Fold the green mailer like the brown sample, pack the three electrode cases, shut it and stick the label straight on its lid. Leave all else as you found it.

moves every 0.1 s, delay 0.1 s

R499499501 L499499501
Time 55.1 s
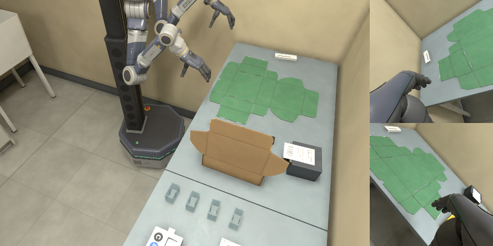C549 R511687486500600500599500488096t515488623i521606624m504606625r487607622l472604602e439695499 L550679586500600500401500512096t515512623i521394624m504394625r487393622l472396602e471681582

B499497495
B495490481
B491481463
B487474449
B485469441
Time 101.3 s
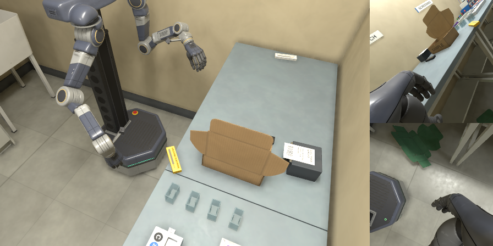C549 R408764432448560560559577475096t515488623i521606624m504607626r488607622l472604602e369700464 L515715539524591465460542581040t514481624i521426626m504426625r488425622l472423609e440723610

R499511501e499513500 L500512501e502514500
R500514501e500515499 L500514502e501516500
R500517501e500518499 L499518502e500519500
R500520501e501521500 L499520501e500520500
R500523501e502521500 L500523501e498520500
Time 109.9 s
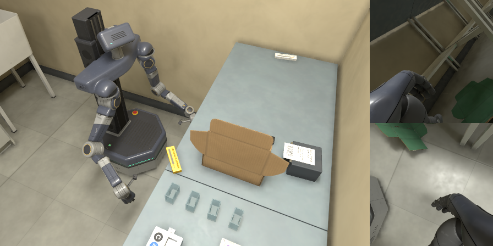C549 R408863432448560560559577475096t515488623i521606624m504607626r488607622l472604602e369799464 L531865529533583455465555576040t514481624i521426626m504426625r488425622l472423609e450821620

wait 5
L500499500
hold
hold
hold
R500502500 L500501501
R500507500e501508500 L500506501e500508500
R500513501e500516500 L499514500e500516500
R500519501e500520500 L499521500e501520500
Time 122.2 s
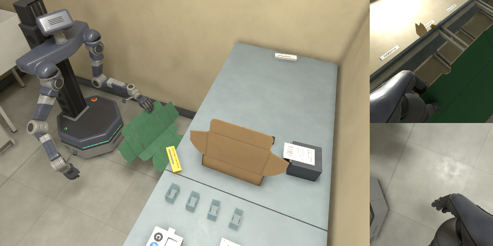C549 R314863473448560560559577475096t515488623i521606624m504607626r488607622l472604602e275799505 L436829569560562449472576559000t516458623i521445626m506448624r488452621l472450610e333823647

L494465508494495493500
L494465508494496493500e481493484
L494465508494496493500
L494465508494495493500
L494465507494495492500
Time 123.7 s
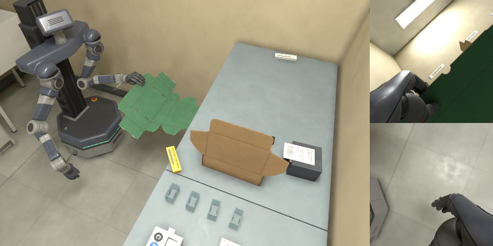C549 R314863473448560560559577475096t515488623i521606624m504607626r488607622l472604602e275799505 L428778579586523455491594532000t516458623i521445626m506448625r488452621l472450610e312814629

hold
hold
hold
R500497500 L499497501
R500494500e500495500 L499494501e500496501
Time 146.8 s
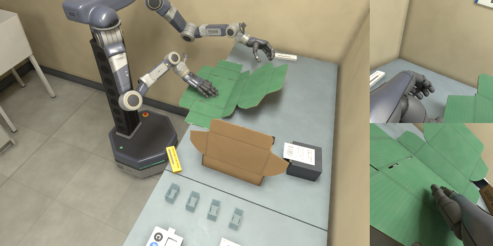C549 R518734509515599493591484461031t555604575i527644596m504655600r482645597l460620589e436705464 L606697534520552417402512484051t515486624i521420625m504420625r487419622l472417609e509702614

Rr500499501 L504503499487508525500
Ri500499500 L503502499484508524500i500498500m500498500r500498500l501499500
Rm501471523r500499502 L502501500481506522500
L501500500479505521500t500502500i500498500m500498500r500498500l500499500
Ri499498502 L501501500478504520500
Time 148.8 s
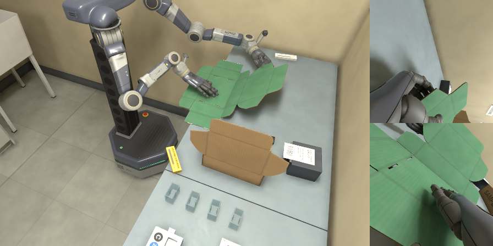C549 R519734509515599493591483461030t555604575i527643598m504654601r483644597l460621588e436705464 L602697520481471406425443533042t515481624i521425625m504423625r488425622l472422610e516695597

Ri501502495m502471522 L479477506497513483500t500502500i500498500r500498500l500499500e506495506
Ri501503494l500499500 L477474514498516478500
Ri501503495 L474476516499517476500i500497500m500499500r500498500l500498500
Ri500499501r500499501l500502497 L472479516501517475500t500503500m500499500
Ri499498504 L470481515502516475500t500503500i500498500m500498500r500498500l500497500
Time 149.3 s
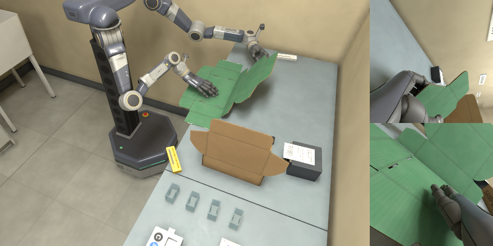C549 R519734509515599493591483461032t555604575i527646592m504654601r483644597l461619590e436705464 L590687522452481415421468552044t515482624i521423625m504423625r488423622l472422610e518693600

Ri499497504m501471523 L467484516504514475500
Rm501472523l499503496 L464487517505512475500t500503500i500496500m500497500r500497500l500497500
Rr499500501l499503496 L460491519504510477500t500505500i500494500m500495500r500495500l501495500e489514520
L457495521503508479500t500503500m500497500r500497500l501497500
Ri500499502 L456499521502506480500t500508500i500491500m500493500r500493500l501496500
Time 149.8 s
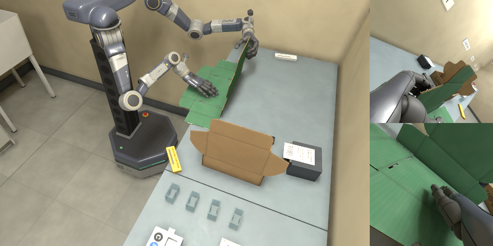C549 R518734509515599493591484461031t555604575i527644596m504655601r483645597l461620589e436705464 L570681531431517429428499570053t515487624i521418625m504419625r488419622l472417610e515696608

Ri500500501r500500501 L456503521502505480500t500503500i500498500m500497500r500497500l500498500
Rm502471523 L456509520503504481500t500508500i500494500m500491500r500492500l500493498
L456514519503503481500t500503500i500499500m500495500r500497500l500496499
Rm502470523r500497503 L458520517503501480500t500508500i500494500m500490500r500492500l500493498
Rr500497504 L460524516503499480500t500503500i500498500m500498500r500496500l500497499
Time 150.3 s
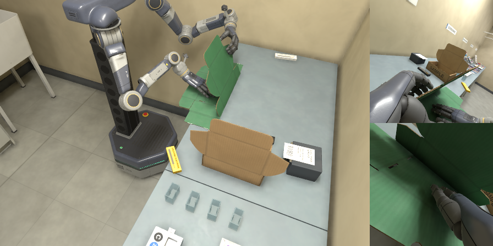C549 R518734509515599493591484461031t555604575i527644596m504655601r482646597l461621588e436706464 L545685542438546436438520575070t515495624i521410625m504409625r487410622l473409608e499709615

Rm502470523r500498502 L463529515502498480500t500507500i500494500m500496500r500493499l500495498
Rr500499500 L467532513501498481500r500495499
Rr500499501 L480521507500499488500
Rr500500499
Lm501502500r501501501
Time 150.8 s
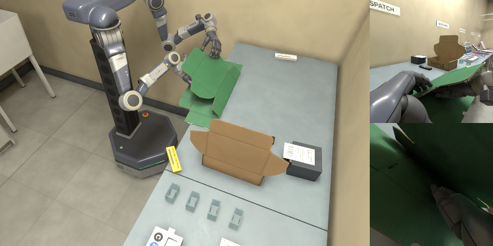C549 R518734508515599493591483461030t555604575i527644597m505654601r482645598l461621588e437705463 L528700549461566436444538574085t515503624i521404625m504402625r487400621l472403606e474721613

Lm501503500r501502501
L499500500r500503501
L501498499500501501500m500503501
L515484494500502510500r500503500
L532467488499503521500r500503500e557478514
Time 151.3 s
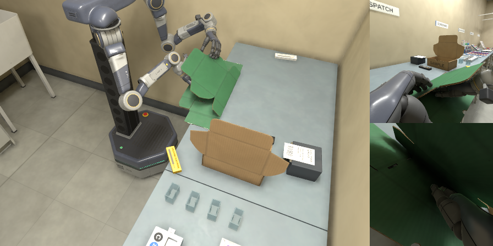C549 R519734508515599493591483461030t555604575i527644597m505654601r482645597l460621588e436706464 L529700549460566437445538574085t515503624i521404625m504403625r487401622l472403606e474721613

Rm501471523 L545464483498502526500
Ri500501499 L550470481497501527500m500501500
Ri500499500 L552478478495498527500
Ri500499500 L553486477495495527500
L553496480493492528500
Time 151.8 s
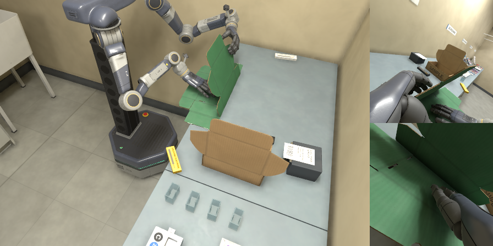C549 R519734509515599493591483461030t555604575i526644597m504654601r482645597l460621588e436705464 L555682539432533434434512574084t515503624i521404625m504405626r488404621l472402606e508703613

Rm501470523l500499501 L553504486492489528500m500499500
Rl500502497 L552510498492486527500
L550512510492485526500
L547513524493484524500e505493504
L542512532495485521500e504494510
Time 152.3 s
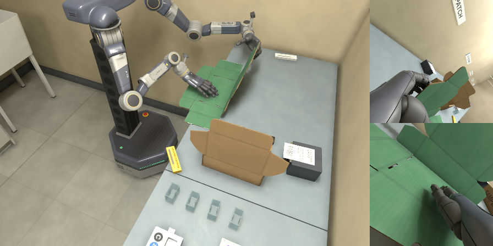C549 R518734509515599493591483461030t555604575i526643596m504654601r482645597l461620589e436705464 L581683537441491420421487560084t515503624i521404625m504404626r488404621l472402606e515697607

L526508524497490513500
L509503508
hold
hold
hold
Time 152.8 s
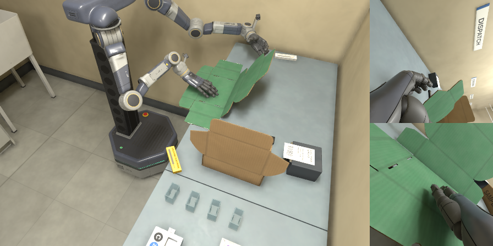C549 R519734509515599493591483461030t555604575i526643596m504654601r482645597l461621588e436705464 L594685546456475413417474549084t515503624i521404625m504404626r488404621l472402606e516695610

hold
hold
L498500499
hold
hold
hold
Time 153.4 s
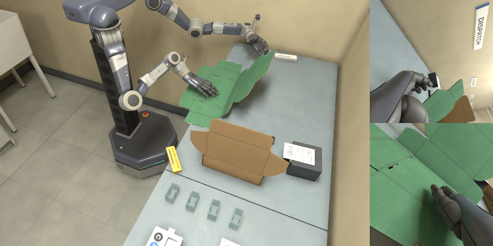C549 R519734509515599493591483461030t555604575i526643596m504654601r482645597l461621588e436705464 L593685546456476413417474549084t515503624i521404625m504404626r488404621l472402606e516695610

R496512501
R497512500 B498500500
R500512500 B495499500
R502512499 B493499500
R504512498m502471523l500499501 B491498500
R506512498l499502497 B489498500
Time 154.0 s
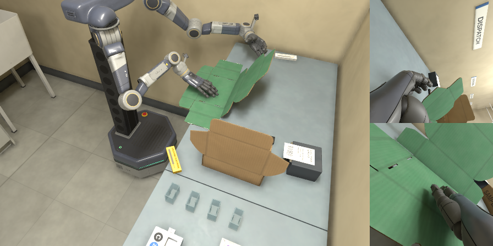C549 R519734509515599493591483461030t555604575i526643596m504654601r482645597l461621588e436705464 L591685547456476413417474549084t515503624i521404625m504404626r488404621l472402606e514695611

R507512498 B488498500
R509512497e512494499 B487498500
R510512497m502470523e513493499 B486498500
R510512497e513494500 B485498500
R510512497 B485498499
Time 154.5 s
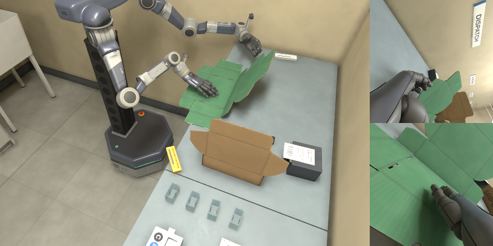C549 R518734509515599493591483461030t555604575i526643596m504654601r482645597l460621588e433703466 L584685548456476413417474549084t515503624i521404625m504404626r488404621l472402606e507695612

R510512498 B486497499
R509512498 B487497500
R508512498 B487498500
R506512498 B489499500
R504512499 B491499500
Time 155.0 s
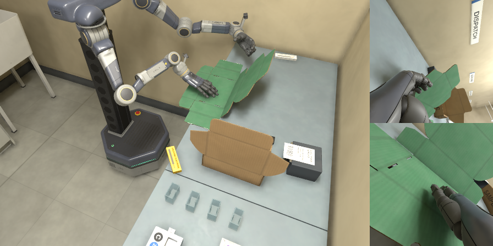C549 R518734508515599493591484461030t555604575i527643596m505654601r482645597l460621588e430701468 L576685550456476413417474549084t515503624i521404625m504404626r488404621l472402606e500695614

R502512500 B493499500
R500512500m501470523 B495499500
hold
hold
Rl500499501
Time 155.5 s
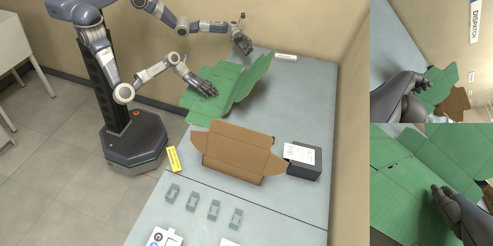C549 R518734508515599493591484461030t555604575i527643596m505654601r482645597l460621588e429700469 L574685551456476413417474549084t515503624i521404625m504404626r488404621l472402606e496695615

Rl500502497
hold
hold
R500500500500500500500 L503502501510504492500t500495500i500505500m500504500r500505500l500504502
L506505503520507484500
R498504500m500474517 L507504504524508481500t500495500i500505500m500504500r500505500l500504502
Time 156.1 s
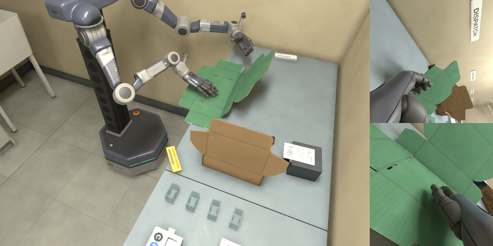C549 R519733508518598491590480462027t555604575i527643596m505648608r482645597l461621588e429700469 L574686551453483413417475550082t515502624i521405625m504405626r488405622l472403606e499692615

Rm500476515 L505504503524508481500t500499500i500501500m500500499r500503500l500503501
Rm500478514 L504504502524508481500t500490500i500505500m500503499
Rm500480513 L504505501524508481500t500498500i500502500m500503500
Rm500482512 L504504499524508481500t500491500i500505500
Rm500484511 L504504498524508482500t500503500i500499500
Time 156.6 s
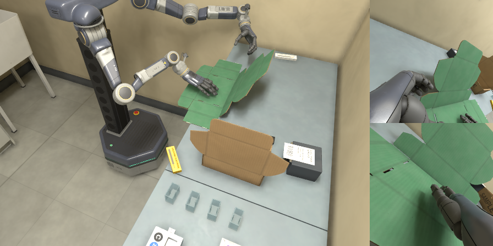C549 R520732508519598491590479462025t555604575i527643596m505643612r482645597l461621588e429700469 L578691553445540427417480552067t515493625i521412625m504410625r488410621l472409608e508674616

Rm500485510 L503504498523508482500
Rm500487509 L502505497523508481500
Rm500488509 L502505496524508481500e503488498
Rm500489508 L502505495524508482500
Rm500490508 L501506495523508482500
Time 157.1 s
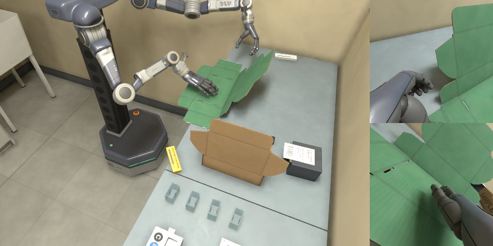C549 R519732508519598491590479462025t555604575i527643596m505644611r482645597l461621588e429700469 L581696554458584465419483557069t515495625i521411625m504411625r488410621l472408608e511666614

Rm500492507 L500507495523508482500
Rm500493506 L500511494521508483500
Rm500494505 L501517493517506486500
Rm500495504l500499501 L502528490509503493500
Rm500496504l499502497 L502534486503501498500
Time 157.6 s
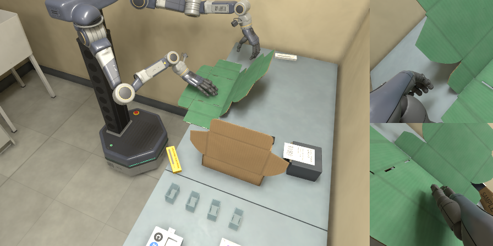C549 R519733509518598492590480462027t555604575i527643596m505647608r482645597l461621588e428700469 L583702553485598508422483561069t515495625i521411625m504411625r488410621l472408608e511665611

Rm500497503 L499526486
Rm500498502 L496512488
R498503499m500498502 L494503489
Rm500498502 L492501488
Rm500499501 L491501488e500499496
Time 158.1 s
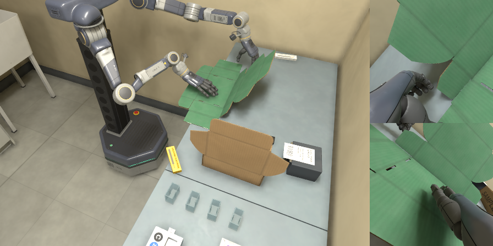C549 R519733509517598492590481462028t555604575i527643596m505651605r482645597l460621588e428700469 L583713546486598511423482561069t515495625i521411625m504411625r488410621l472408608e510669606

Rm500499501 L491501490
L494499495
Rm499499502
hold
Rm499498502 L499500500
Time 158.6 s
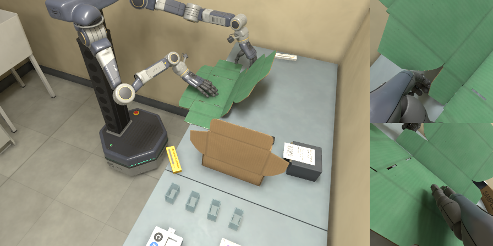C549 R519734508516598492591482462030t555604575i527643596m505653602r482645597l460621588e429700469 L580714542486598511423483561069t515495625i521411625m504411625r488410621l472408608e510669605

Rm500498502
Rm500497503 L497499500
Rm500499501 L487498503
L477497506
Rm499499500 L472496507499500499500
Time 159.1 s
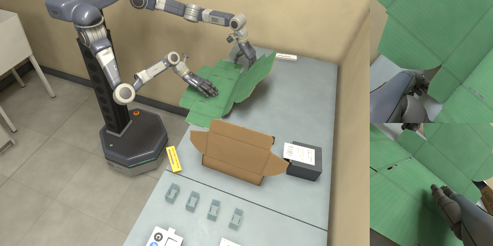C549 R519734508516598492591482462029t555604575i527643596m505652603r482645597l460621588e429700469 L576713542487598511423483561070t515495625i521410625m504411625r488410621l472408608e510672610

Rm499499500 L470496507499500499500
Rm499500499l500499501 L469497502498500498500e494512520
Rm500500499l500502497 L469498496497500497500
Rm501500499 L473498487498499497500
Rm501500498 L479499479498498498500i501501500
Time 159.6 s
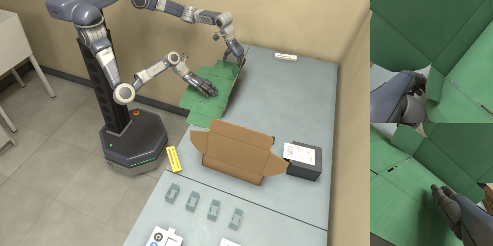C549 R519734508516598492590482461029t555604575i527643596m503652603r482645597l461620589e429700469 L561712543491599507421489561070t515495625i520410625m504411625r488410621l472408608e506679620

Rm502501496 L483500474497497497500
Rm502502495 L486501472497496496500
Rm502502495 L491504472497497496500
Rm502502495 L498508473497497495500
Rm501500500 L504511474498496496500e501499480
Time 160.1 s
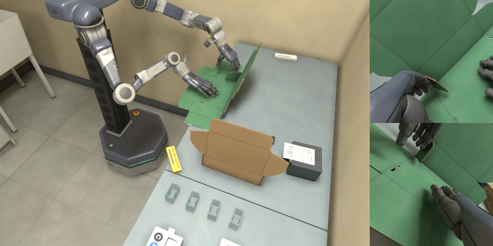C549 R519734508515599493591483461031t555604575i527643596m505655598r482645597l461621588e429700469 L555713528498600501417497556069t515495625i521411625m504411625r488410621l472408608e505682612

Rm500500501 L507512477499496499500e502495478
Rm499501501 L505507487
Rm499499503 L499501497t500496500i500505500m500504500r500504500l500506501
Rm499497504 L486495505t500489500i500512500m500512500r500512500l500515501
Rm500497504r500501500 L475490509500501499500t500489500i500512500m500512500r500512500
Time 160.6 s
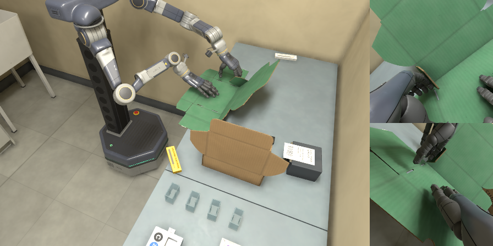C549 R519734508515599493591484461031t555604575i526643596m505656598r482645597l461621588e429700469 L557717520500600500415500552068t515495625i521412625m504412625r488411621l472410609e506681606

Rm500499502r500500501 L480489504501510500500t500490500i500511500m500512500r500512500l500509500
Rm500499502r500500501 L491491496501520502500t500492500i500505500m500505500r500505500
Rm500498503 L497492490501524502500t500498500i500503500m500504500r500504500
L497494487501523501500t500497500e506488493
L497496491501515501500t500495499i500504500m500503500
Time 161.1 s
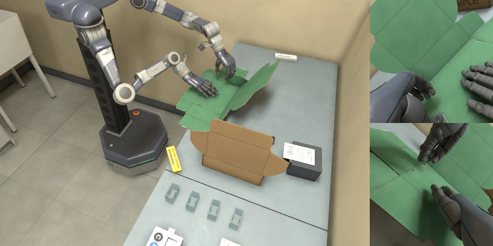C549 R518734508515599493591483461031t555604575i526643596m504655600r482645597l461621588e429700469 L549712519499600502430498571039t515481625i521427625m504427625r488426622l472425609e506681609

Rm501498502 Lt501486497i500508499m500504499
Rl500499501 Lt500499500i500499500m500499500
Rm501498502l499502497 Li500497500m500498500
Rm501496504
hold
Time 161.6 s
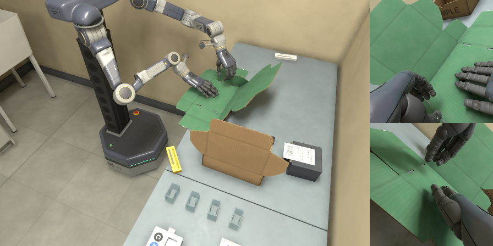C549 R519734508515599493591483461031t555604575i526643596m504655600r482645598l461620589e429700469 L549712517498600503440497580032t515476624i521429625m504428625r488427622l472425609e507678608

hold
Rm500496504 Lt500501500
Rm500496505 L499500501
Rl500502497
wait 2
R499503501m501495505 L491497512500499500500t500509500i500491500m500492500r500491500l500492500
R499506501 L485494525500498500500t500517500i500483500m500483500r500483500l501487500
L493495532500496500500r500484500l501488499
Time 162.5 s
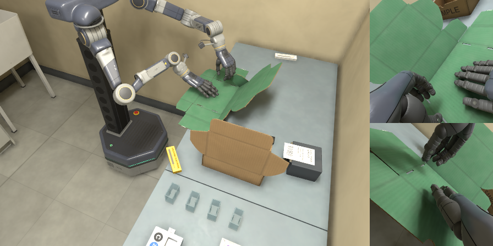C549 R519734508516599493591483461030t555604575i526643596m504654601r482645598l461621588e429700469 L547711519498600503439497579039t515480624i521426625m504426625r488425622l472423610e507679610

Ri500501500m501494507r500497503 L506499534500494500500
R499503500 L512500535500493500500r500497500l500497499
R499503500i500499501r500498502 L513500535501493501500t500503500i500498500m500498500r500498500e495502522
Rm501493508r500501499 L513503534501491501500t500511500i500490500m500490500r500490500l500492497e494502521
Rm501493508r500500499 L512509532500489500500t500516499i500486500m500483500r500484500l499488495e491507519
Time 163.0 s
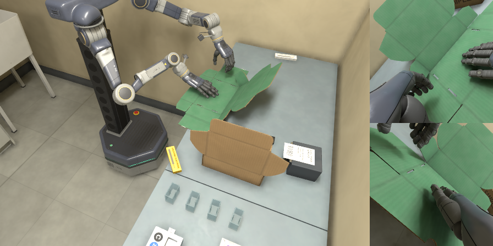C549 R519735508517598492590482461031t555604575i527644596m504655600r482645598l461621588e428701469 L549710538498600502431497572070t515496624i521411625m504411625r488409622l473410608e503683624

Rm501492509r500500499 L512517529500489500500l499489495
Ri500499501r500499500 L511521524500490500500i500493499l499493496
Rr500500501 L506520513500493500500l500496498
Ri500499502 L501516504l500498499
L500514500
